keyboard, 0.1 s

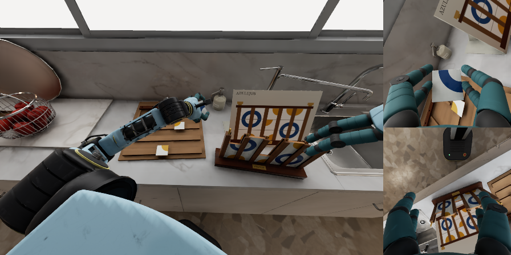R 306 225 117, 0 100 0, -85 0 52, 112, tips 19 -66 131, 19 66 131, -19 66 131, -19 -66 131. L 45 379 451, 47 52 71, 29 67 -69, 50, tips 18 33 131, 19 -33 131, -19 -36 131, -19 36 131. Base. Head 32 49. Camera 1532, 0 75 66, 100 0 0

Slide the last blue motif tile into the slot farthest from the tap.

L> d22 r16 s11 i4 e2 j2
